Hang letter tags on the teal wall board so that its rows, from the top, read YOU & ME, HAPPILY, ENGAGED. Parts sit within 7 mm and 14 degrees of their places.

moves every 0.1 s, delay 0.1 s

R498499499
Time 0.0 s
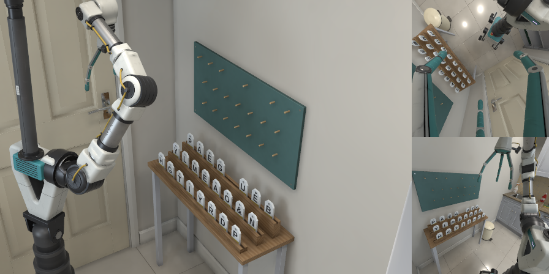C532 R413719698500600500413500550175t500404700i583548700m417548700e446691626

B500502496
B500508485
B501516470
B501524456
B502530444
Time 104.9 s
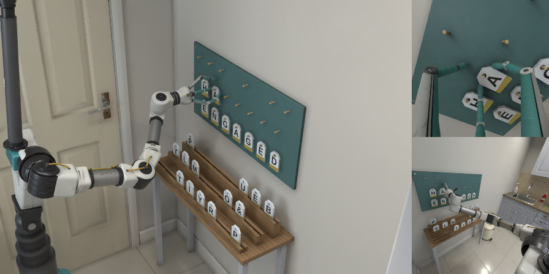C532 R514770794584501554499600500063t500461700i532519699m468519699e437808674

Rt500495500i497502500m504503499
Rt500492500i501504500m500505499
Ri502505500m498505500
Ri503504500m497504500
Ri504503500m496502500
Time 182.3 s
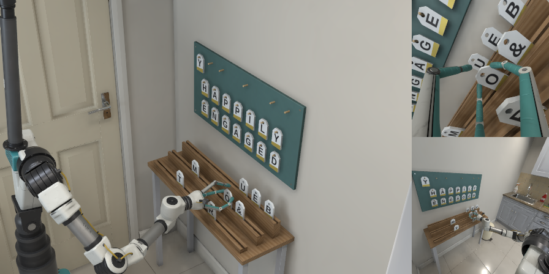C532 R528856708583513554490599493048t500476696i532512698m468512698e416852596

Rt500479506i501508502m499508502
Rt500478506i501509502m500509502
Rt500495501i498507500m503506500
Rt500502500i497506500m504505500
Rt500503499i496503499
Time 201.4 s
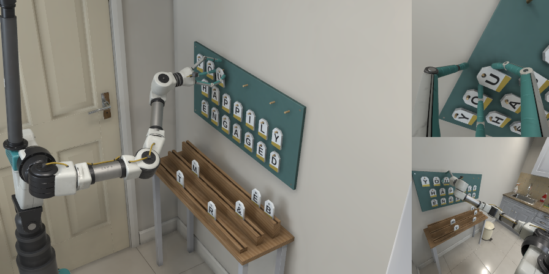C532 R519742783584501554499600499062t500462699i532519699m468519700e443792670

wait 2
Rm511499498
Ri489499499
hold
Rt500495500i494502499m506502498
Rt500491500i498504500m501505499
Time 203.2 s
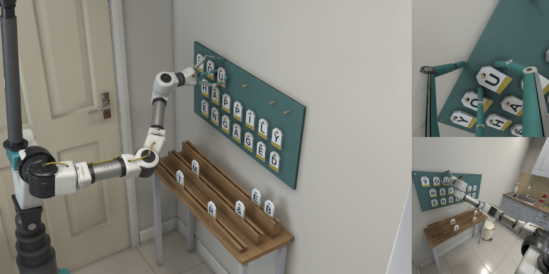C532 R520743784584501554499600499080t500454699i540523699m459523700e443791671

R484499491
R477500485
R475502480
R478511474
R485521468
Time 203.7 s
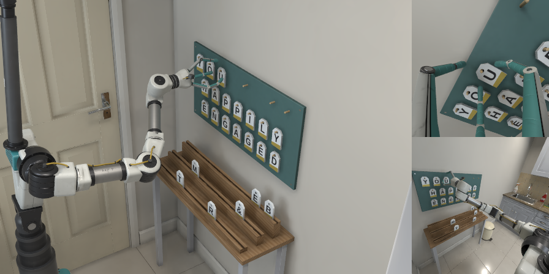C532 R513743779584501554499600499080t500453699i540523699m459523700e444794667

R496533462
R504540458
R509544456
R511545455
R511544456500500501500
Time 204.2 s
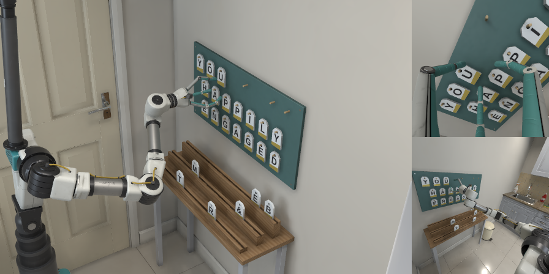C532 R513759761584501554499600499080t500453699i540523699m459523700e448808650

R511545456499500502500
R511545457
R511545456498500502500e491526449
R511545457498500502500
R511544456498500502500
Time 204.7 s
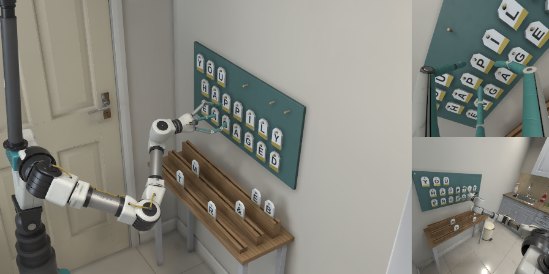C532 R519780741584504554497600498080t500453699i540523699m459523700e446820627

R511545457499500502500
R511545456499500502500
R512545456499500503500
R511545456498500503500
R512545456
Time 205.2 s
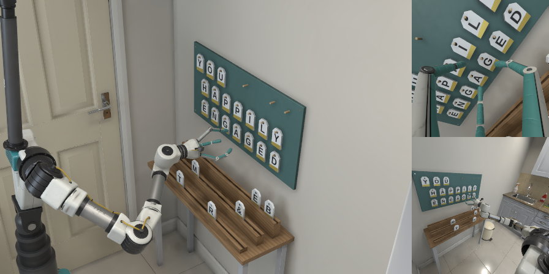C532 R524801722584508554493600496080t500453699i540523699m459523700e439828605

R511545456498500502500
R512545456
R511544457499500501500
R511546457
R511547458
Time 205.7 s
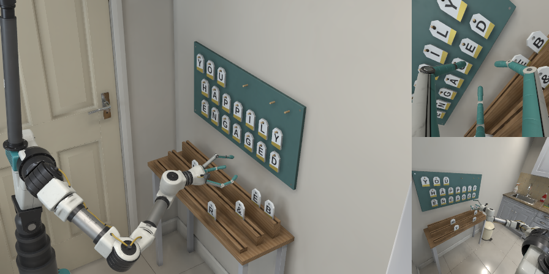C532 R530821702584511554490599494080t500453699i540523699m459523700e430830586

R510549461
R509551466e471525489
R506552475e472532500
R504549484e473536509
R501540492e478532513
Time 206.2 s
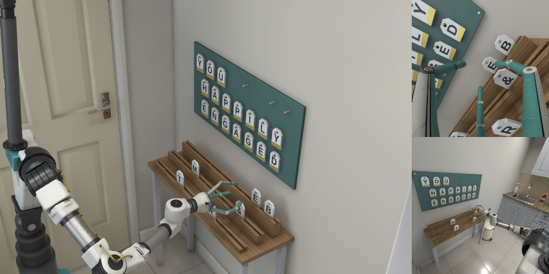C532 R535846686583512554490599494080t500453699i540523699m459523700e416841578

R500528497e484524513
R499515499e491514509
Re496507505
R498500501e499503503
R498498501500500501500e500502502
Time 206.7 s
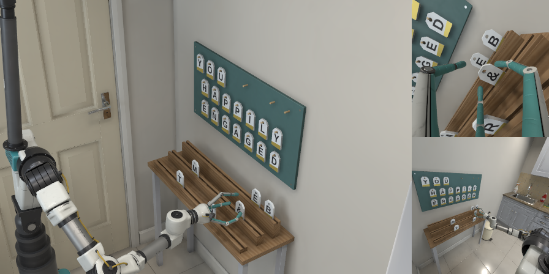C532 R535854685584511554490599494080t500453699i540523699m459523700e412847581

Re500501502
hold
hold
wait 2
R500497501
hold
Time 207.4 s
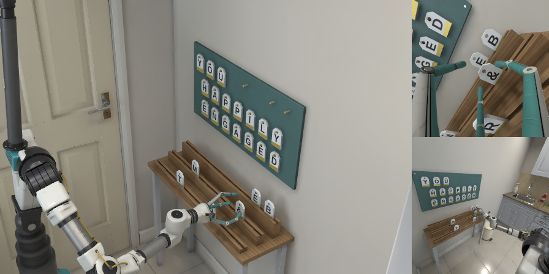C532 R535854685583512554489599494080t500453699i540523699m459523700e412847581

hold
R499498500
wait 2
R506500505
R512502509
R515503511
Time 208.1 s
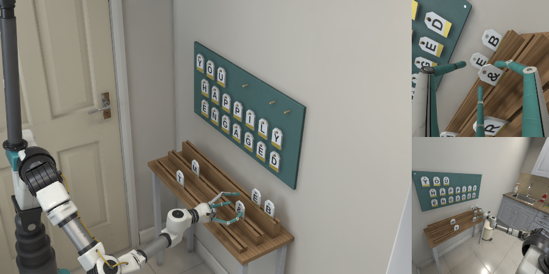C532 R537855687583512554489599494080t500453699i540523699m459523700e413847584

R512502509
R506501505
R502499502
hold
hold
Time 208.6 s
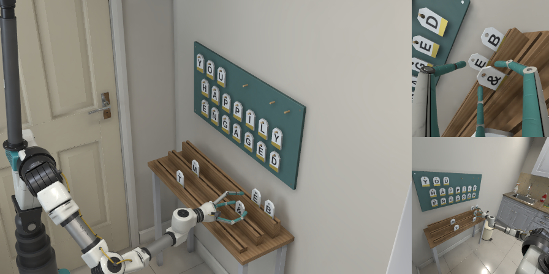C532 R541856689583512554489599494080t500453699i540523699m459523700e415848587

Rt500503500i498499500m502499500
Rt500508500i493496500m507496500
Rt500501500i498499500m502499500
Rt500512498i485491498m515491497
Rt500502500i498499500m502499500
Rt500504501
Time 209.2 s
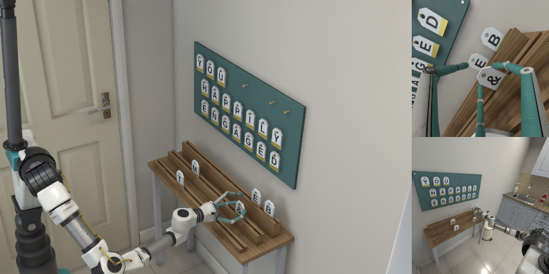C532 R541856689583512554489599494061t500464698i533518699m467518699e415848587

Rt500509499i485493498m516493498
Rt500525494i467481491m534481490
Rt500529491i459477485m541477485
Rt500489503i498506501m501506501
Rt500479505i500508501m499508501
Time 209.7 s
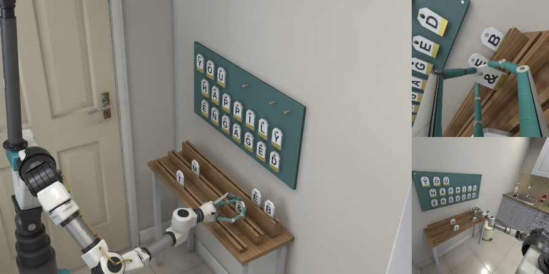C532 R541856689583512554489599494043t500482695i532509699m468509699e415848587

Rt500478505i500509501m500509501
Rt500495501i497506500m503506500
Rt500501500m504504500
Rt500503500i496503500
Rm505501499
Rt500501500i495500499m505500499
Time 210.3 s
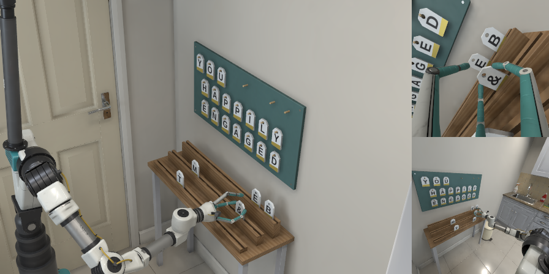C532 R541856689583512554490599494062t500464700i533521700m467520700e415848587

hold
R499497500i494499499m506499499
R499492500i494499499
R499484500i493498499m506498499
R499470501m507498499
R499457501499501499500i493497499m507497499
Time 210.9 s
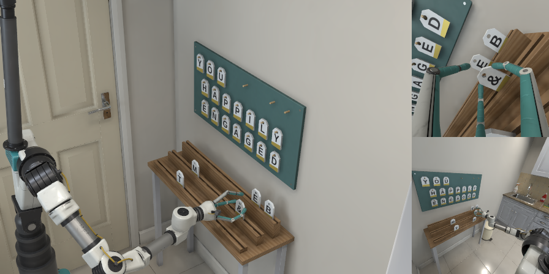C532 R541853689583512554489599494062t500465700i533520700m467520700e416847586

R499445501i492497499m508497499
R498438502i492497499m508497499
R497434506500500500500m508497499
R496434511501499499500i491497498m509497498
R495436518
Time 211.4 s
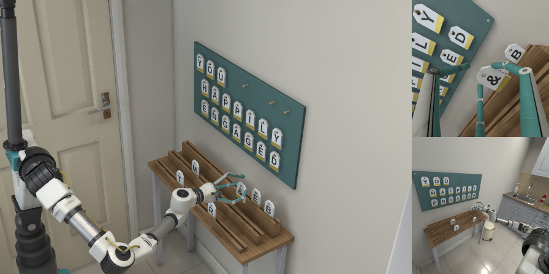C532 R541828690584512553490599494060t500465700i533519700m468518700e426830579

R494438522501500498500i490497498e520479511
R493439528501500498500m510498499
R492441532501500497500
R493441534502500497500
R492442535502500497500i489498498m511498498
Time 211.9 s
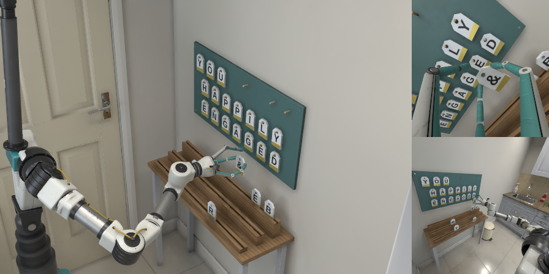C532 R538799703584507554494600496060t500465700i532518699m468518700e437818587

R492444535502500497500
R492444535502500497500
R492444535502500497500i488498499m512498498
R492443535
R492443536501500498500
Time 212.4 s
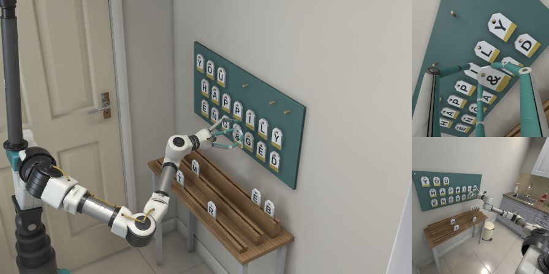C532 R536777716584503554498600498059t500465700i532518700m468518700e445813599

R492443536501500498500i487497498
R493443535m513498498
R494444536
R498448536
R504454535i486498497
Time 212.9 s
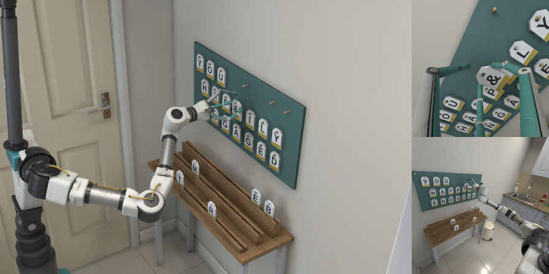C532 R534753732584501554499600499059t500465700i532518700m468518700e452802618

R510468529m514498498
R512480522
R509491512i486498497m515498497
hold
Ri485498497
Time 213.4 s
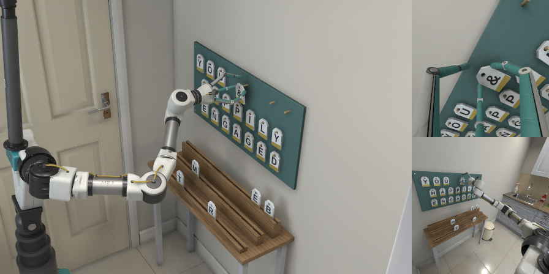C532 R538742743584501554499600499059t500465700i532517699m468518700e453792632

Rm516498497
hold
Ri484498497
hold
Rm517498497
R497499500
Ri483498497
hold
Rm518497497
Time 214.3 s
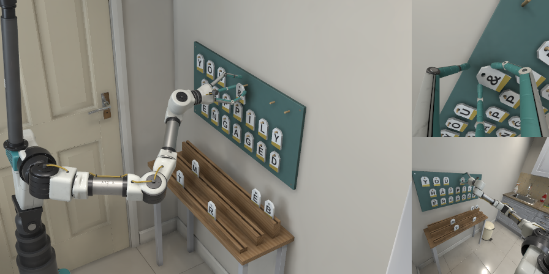C532 R538742743584501554499600499059t500465700i532518699m468518700e453792632

hold
Ri482498497
R500498502t500497500i485500497m515499497
R504498504i486500497m514500497
R508498506
R511498508
R511498509i487499498
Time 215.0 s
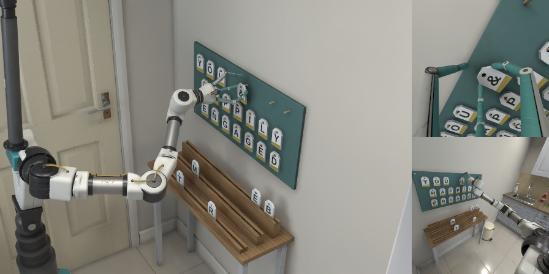C532 R541742744584501554499600499062t500462700i532519699m468519699e453791634

R510499508m513499498
R507500506
Ri488499498
Rm512499498
hold
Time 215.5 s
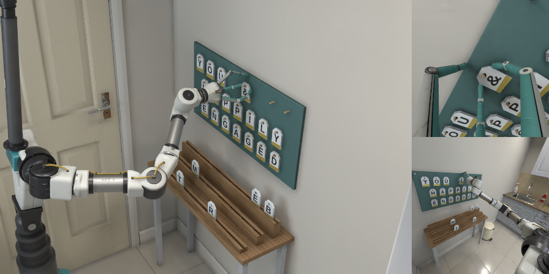C532 R544742746584501554499600499062t500462700i532519699m468519699e453790637

hold
Ri489499498m511499498
Rt500498500i490500499m509500498
Rt500492500i496503499m504503499
Rt500492500i498504499m501504499
Ri500505499m500505499
Ri501504500m499504500
Ri502503500m497503500
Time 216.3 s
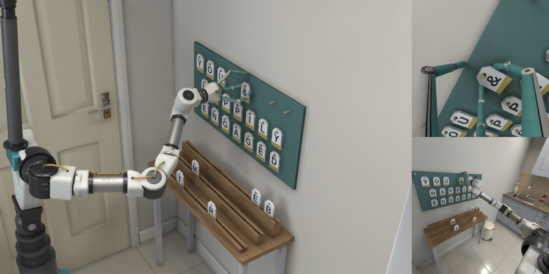C532 R544743746584501554499600499073t500454700i534524699m467524698e453791637

Ri503501500m496502500
Ri505500501m495500501
Ri505499501m495499501
Rm497498501
Ri502499500
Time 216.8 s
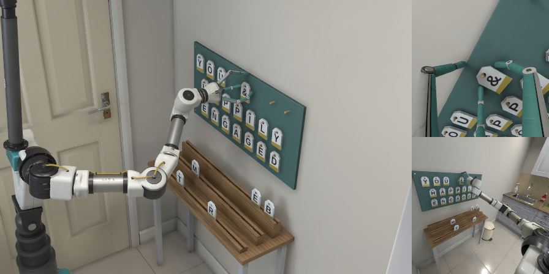C532 R544742746584501554499600499080t500454700i540524700m460524699e453790637

hold
hold
R491498496
R484499492e500508491
R476500487
R471503486
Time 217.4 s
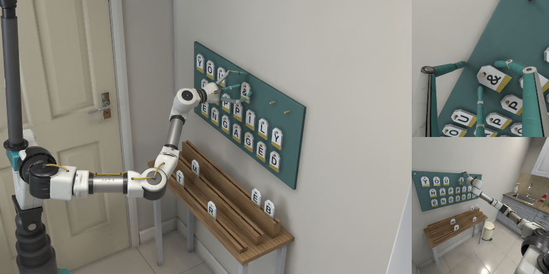C532 R541743745584501554499600499080t500454700i541523700m460523700e453792634

R468512489
R466526495
R467540503
R468549510
R469554513499500501500
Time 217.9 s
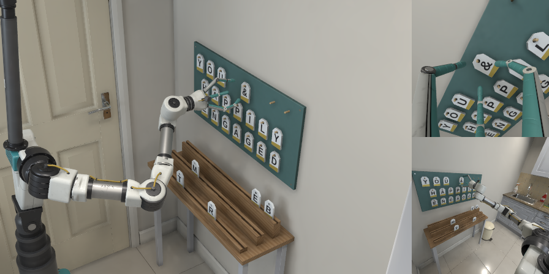C532 R529750741584501554499600499080t500454700i541523700m460523700e453799628

R470555514
R470555514499500502500
R470555515499500502500
R470555515498500502500
R470555515498500502500
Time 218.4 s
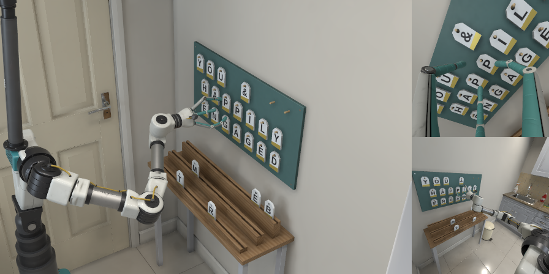C532 R517775747584503554497600498080t500454700i541523700m460523700e449814628

R471555515498500503500
R471555515498500503500
R471555515498500503500
R471555514498500502500
R470555514499500502500
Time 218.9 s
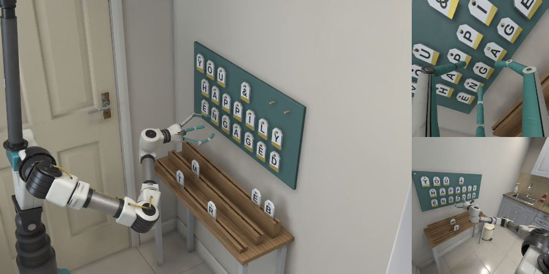C532 R503803754584509554493600495080t500454700i541523700m460523700e442829631

R470556514499500502500
R471556514499500502500
R472557514
R475558513
R477559511
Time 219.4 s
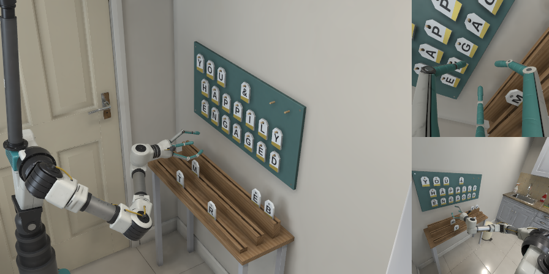C532 R492826759584512553490599494080t500454700i541523700m460523700e435839634

R484556508
R489551505
R495539502
R497528501
R498514501
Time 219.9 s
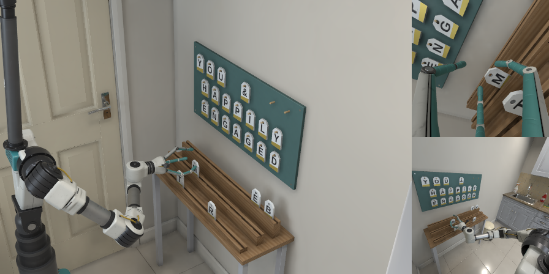C532 R485851763584511553490599494080t500454700i541523700m460523700e426849635

hold
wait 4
R500498500
hold
hold
R499499500
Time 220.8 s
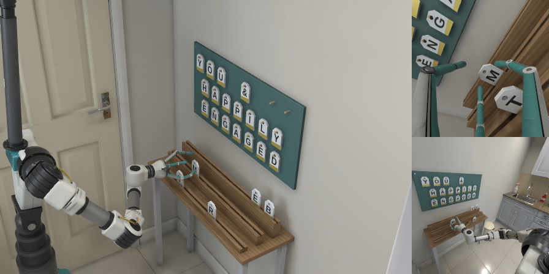C532 R486854763584512553490599494080t500454700i541523700m460523700e426850635

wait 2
R506501505
R512503509
R515504511
R512504509499500501500
R507501505
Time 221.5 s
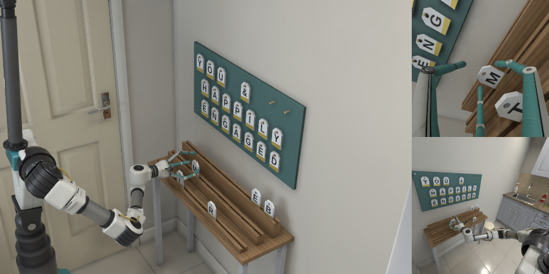C532 R490856766584512553490599493080t500454700i541523700m460523700e426849638

hold
hold
hold
Rt500503500i498499500m502499500
Rt500509500i493496500m507496500
Rt500501500i498499500m502499500
